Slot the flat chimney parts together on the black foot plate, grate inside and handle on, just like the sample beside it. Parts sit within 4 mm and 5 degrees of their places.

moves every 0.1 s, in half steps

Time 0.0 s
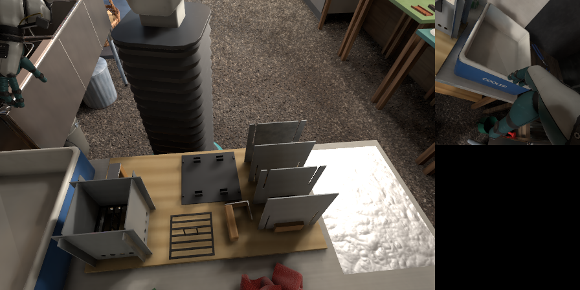C551 R357619392500600500484500401096t515488623i521606624m504606625r487607622l472604602e331589489

R505498497
B500502503
B499507512
B498515524
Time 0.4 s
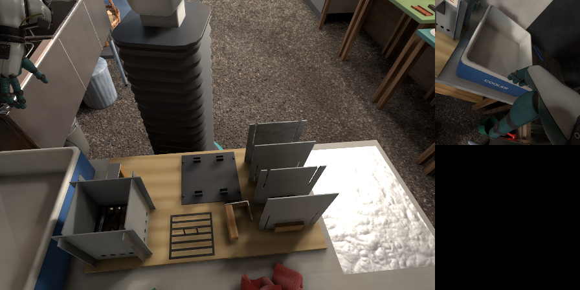C551 R359619391501600500485500401096t515488623i521606624m504606625r487607622l472604602e332588488

B498522536
B497529546
B495535556
B494541565
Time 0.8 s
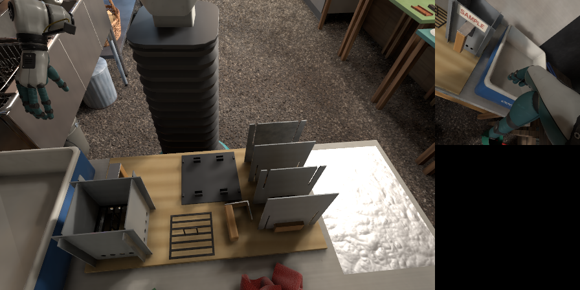C551 R386619378500600500500500400096t515488623i521606624m504606625r487607622l472604602e342588473

B494545572
B493547576
B492549580
B492550581
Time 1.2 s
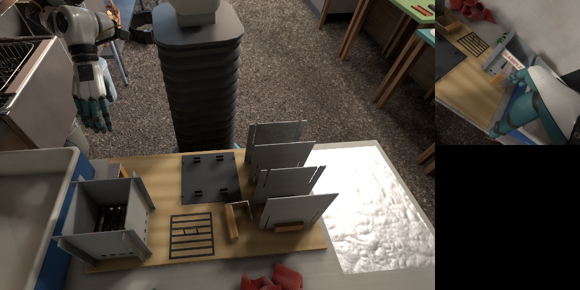C551 R428619367500600500523500403096t515488623i521606624m504606625r487607622l472604602e363588450

B492550581
B492548578
B493545573
B494541566
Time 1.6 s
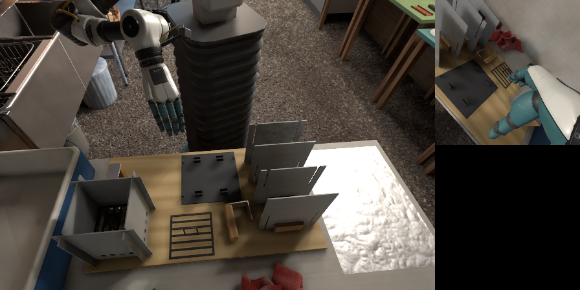C551 R471619366500600500543500410096t515488623i521606624m504606625r487607622l472604602e390588432

B495536559
B496530550
B497523539
B498517527
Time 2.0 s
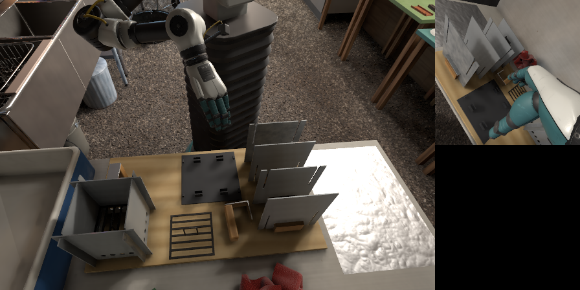C551 R497619370500600500555500417096t515488623i521606624m504606625r487607622l472604602e409587424

B499509514
hold
hold
hold
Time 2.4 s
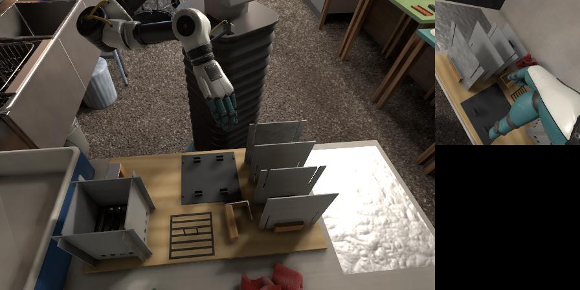C551 R499619371500600500556500417096t515488623i521606624m504606625r487607622l472604602e413587423

hold
hold
hold
hold
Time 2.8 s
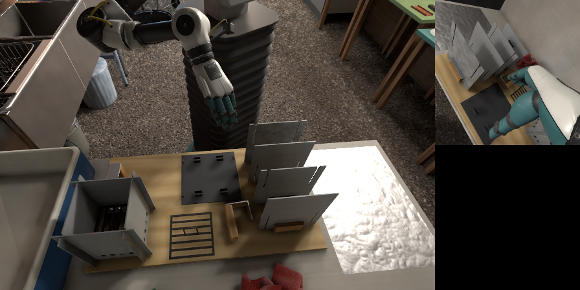C551 R499619371500600500556500417096t515488623i521606624m504606625r487607622l472604602e413588423

hold
hold
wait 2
R506498499
R507500497500496502500
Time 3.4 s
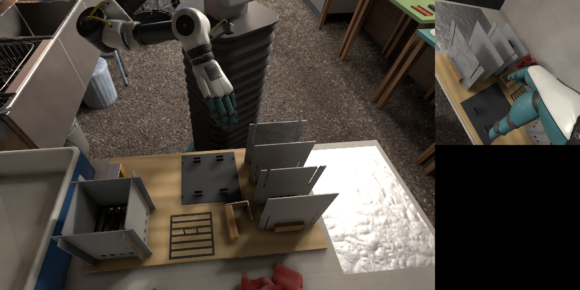C551 R499619371500600500556500417096t515488623i521606624m504606625r487607622l472604602e413588423

R506502493497492503500
R505502487497488505500
R504504482495484505500
R505506477492480506500
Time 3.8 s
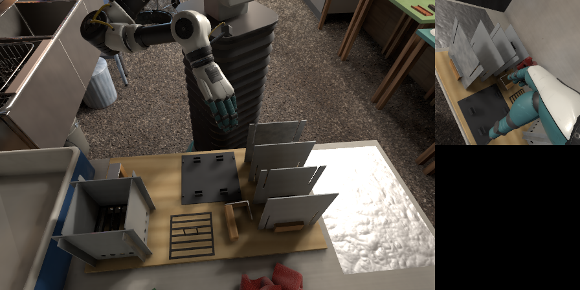C551 R499620368498600498563500422096t515488623i521606624m504606625r487607622l472604602e414589423

R504506474492476508500
R505506470492472508500
R502504464488468509500
R503504460486466509500
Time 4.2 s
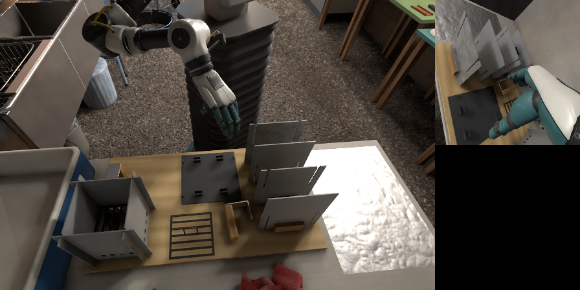C551 R498621362493599490577500436096t515488623i521606624m504606625r487607622l472604602e416591421

R503504458484466507500
R504504456484466507500
R502502453482464508500
R505500450478462507500
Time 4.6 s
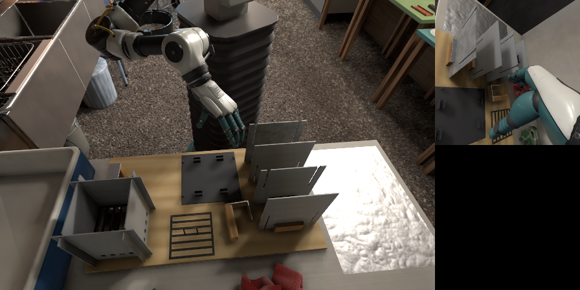C551 R498622352491597477590498457096t515488623i521606624m504606625r487607622l472604602e419593420

R505498450476464505500
R505498450474464504500
R503496449474466504500
R503494449474468504500
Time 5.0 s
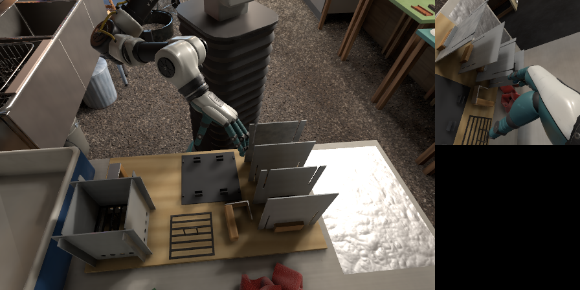C551 R499622341496591459598496482096t515488623i521606624m504606625r487607622l472604602e422595418

R505492452475472503500
R506490454473474502500
R503490458473476502500
R503490462475478503500
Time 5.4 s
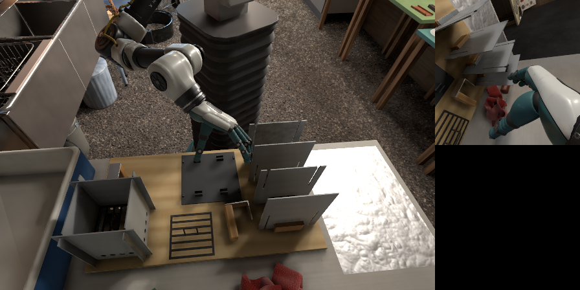C551 R500620330504582443600497502096t515488623i521606624m504606625r487607622l472604602e425596416

R504490466479482503500
R504490472481486502500
R503490476484488500500
R502492482487490501500
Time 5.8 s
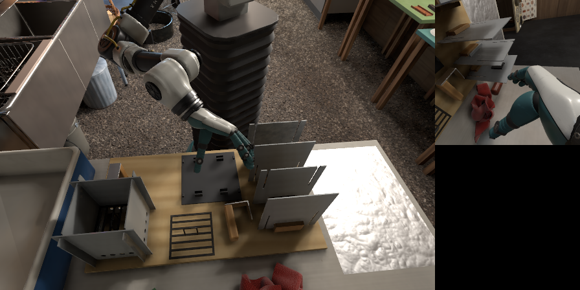C551 R500619324510574433599499513096t515488623i521606624m504606625r487607622l472604602e427597414

R503492488490494500500
hold
R502496500
R502498502500500502500
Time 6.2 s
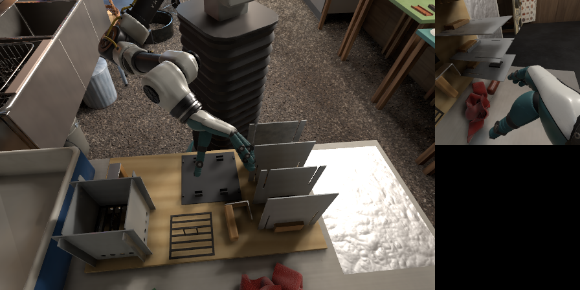C551 R500618322512571430599499516096t515488623i521606624m504606625r487607622l472604602e427597414

hold
hold
R502496500
R502508498t500511501i500489501m500488500r500488500l500491504
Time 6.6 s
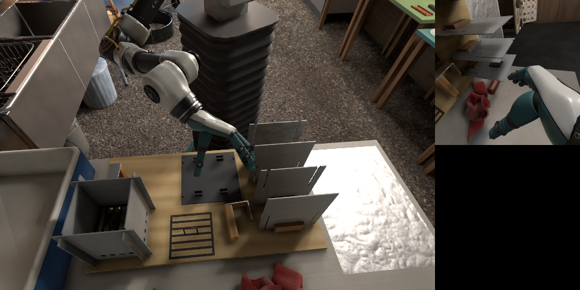C551 R500618321511571430599500516096t515488623i521605624m504606625r487606622l472604602e427597414

R505530495
R510556492t500514501i500487500m500488500r500489500l500493503
R515576487t500512500i500489500m500488500r500489500l501493503
R516590483t500512500i500488500m500488500r500488500l501486503
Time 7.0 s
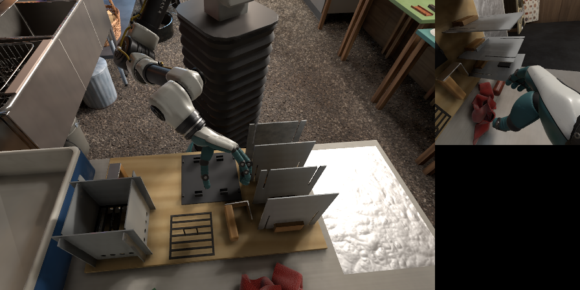C551 R502631319511571431599500516067t515506625i521588625m504588625r488589622l472593608e434605415

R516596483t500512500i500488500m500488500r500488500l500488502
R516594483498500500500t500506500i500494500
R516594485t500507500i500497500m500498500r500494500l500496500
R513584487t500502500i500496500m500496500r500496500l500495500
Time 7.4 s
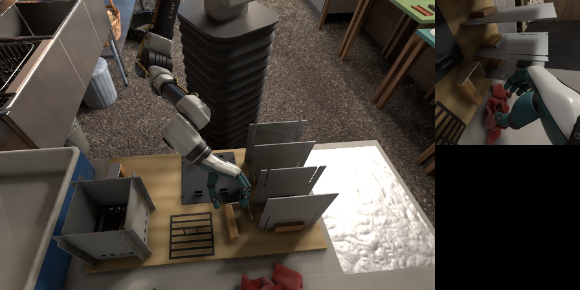C551 R505649315511571430599500516050t515514625i521579625m504580625r488580622l472582609e447613417

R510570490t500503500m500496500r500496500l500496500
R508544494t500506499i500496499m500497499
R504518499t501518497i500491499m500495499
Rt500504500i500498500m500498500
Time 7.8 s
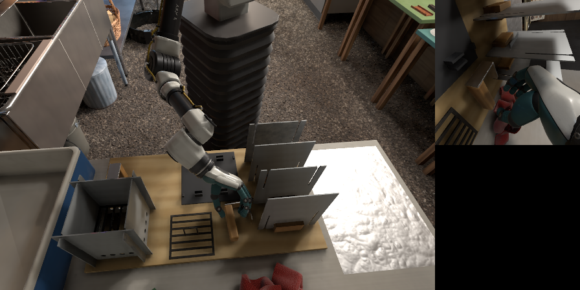C551 R506660314511571430599500516031t516527623i521571625m504574625r488576622l472578609e453615417

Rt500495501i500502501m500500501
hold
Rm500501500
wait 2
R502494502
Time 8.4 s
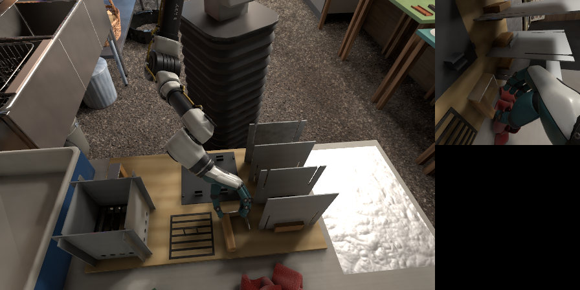C551 R506660314511571430599500516042t515518625i521575626m504575625r488576622l472578609e453615417

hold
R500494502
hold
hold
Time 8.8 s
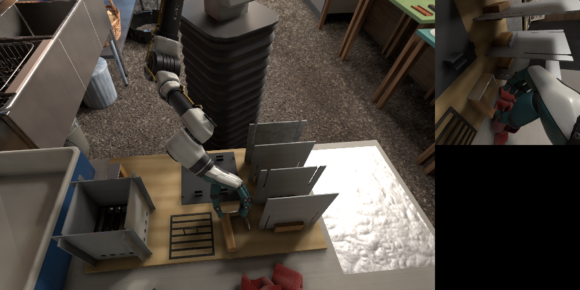C551 R506659314511570430599500516042t515518625i521575626m504575625r488576622l472578609e453615417

R496506489
R491518475
R489528469
R490534473
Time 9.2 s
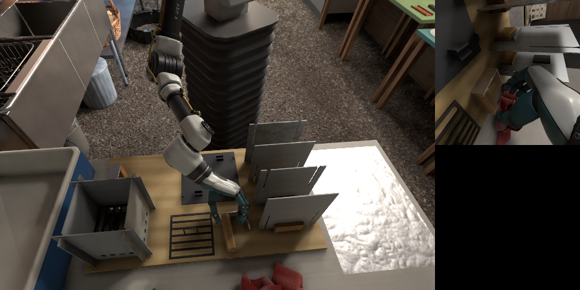C551 R504663309511571430599500516042t515518625i521575626m504575625r488576622l472578609e456614413

R495536485
R499536496
R502532502
R499526504
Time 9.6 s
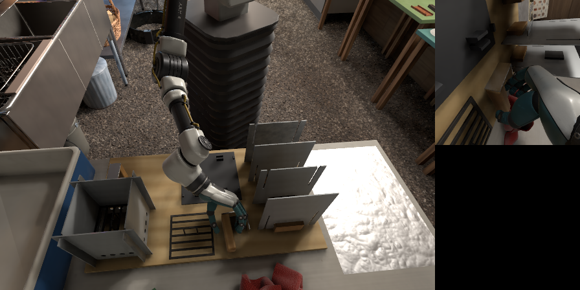C551 R504671307511571430599500516042t515518625i521575626m504575625r488576622l472578609e461612410

R499514504
hold
hold
Rt500506500i500494500m500495500r500495500l500494500
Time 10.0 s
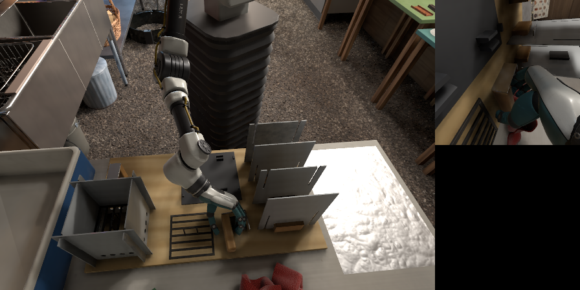C551 R503673307511570430599500516042t515518625i521575626m504575625r488576622l472578609e462612409

hold
Rt500506500i500494500m500495500r500495500l500494500
R502496502t500505500i500494500m500495500r500495500l500495500
Rt500505500i500494500m500495500r500495500l500495500
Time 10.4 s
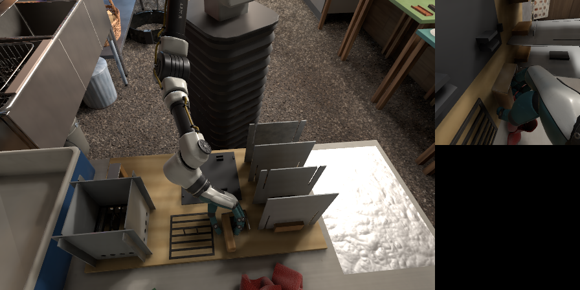C551 R503673307511571430599500516030t515524625i521568626m504570625r488570622l472571609e462612409

Rt500505500i500498500m500495500r500494500l500495500
Rt500505500m500495500r500494500l500495500
Rt499500500m500495500r500494500l500495500
Rt500506498i500494499m500499499r500495500l500495500
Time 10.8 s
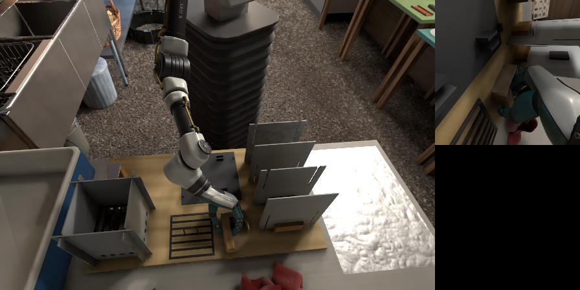C551 R504673307511571430599500516022t515528625i521566626m504565626r488562622l472564609e462612409

Rt501518494i500488497m500496498
Rt503530488i499483494m500494496
Rt503531488i499483494m500492497
Ri499482494m500491497r500498499l501499500
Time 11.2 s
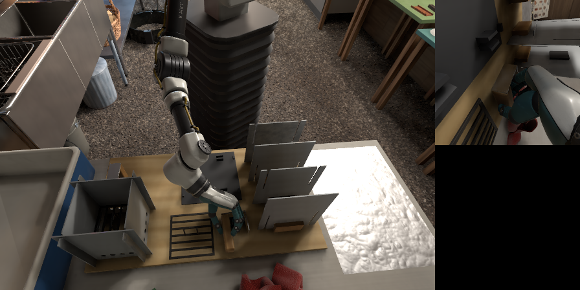C551 R503674307511571430599500516018t516531624i521564626m504564625r487560622l472561609e462612409

Rr500497499
Ri499481493
Rr501495498
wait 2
R502480502
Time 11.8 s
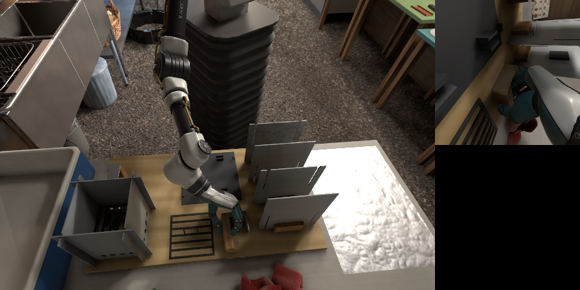C551 R503673307511571430599500516018t516531624i521564626m503564625r487560622l473560609e462612409

R502464502
R500450502
R499446504
R501450504
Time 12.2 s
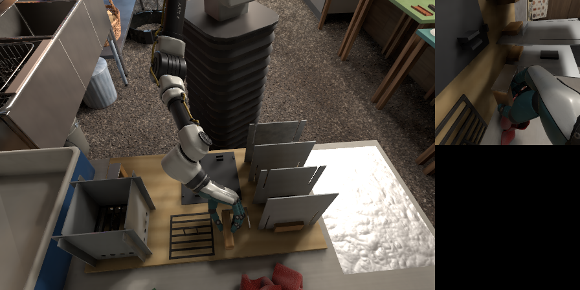C551 R503666307511571430599500516018t516531624i521564626m503564625r488559621l473560609e458612411

R502460502
R502474502
Rt501529488
hold
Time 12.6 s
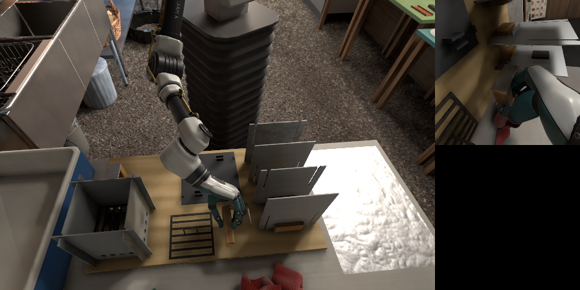C551 R504661307511571430599500516018t516531624i521564626m503564625r488559621l473560609e457612411

R500496502500500498500
hold
hold
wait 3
R503496505t500529488
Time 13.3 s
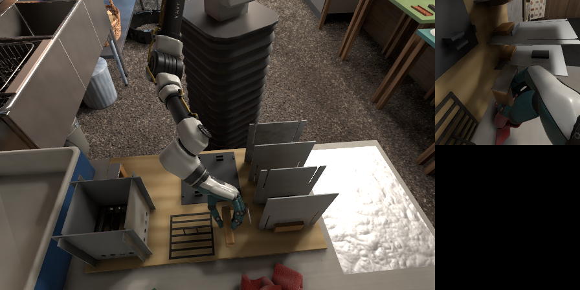C551 R503661307512571430599499516018t516531624i520564626m503564625r488559621l473560609e456612411

hold
hold
hold
R489492514498498508500
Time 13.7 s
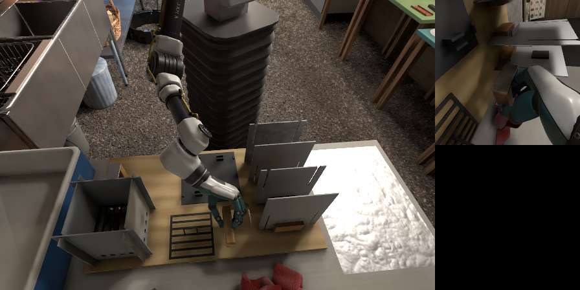C551 R504661307512571430599499516018t516531624i520564626m503564625r487559621l473560609e457612411

R476490525495498513500
R461490536492496519500
R451490542491494523500
R441488550489492528500
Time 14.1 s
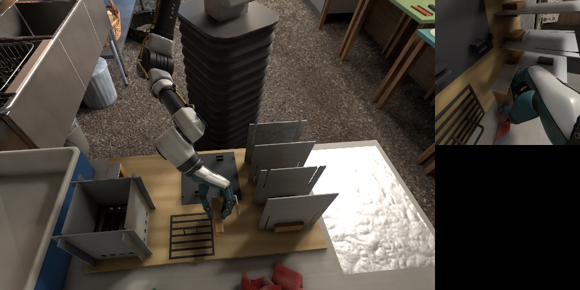C551 R495660314504568427597515519018t516531624i520564626m503564625r487559621l473560609e448614417

R436488555487490530500t499529488m501491496r500497499
R433488559487490532500
R431490560486490534500
R431490560488492534500
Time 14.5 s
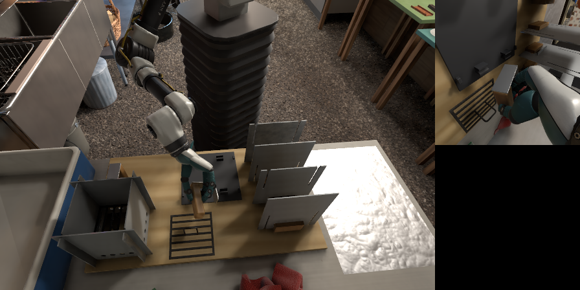C551 R480658326495561421589538523018t515531624i520564626m504564625r487560622l473560609e431610427

R431490558488492534500
R436490555486490534500
R443494551486490534500
R453496545486490534500
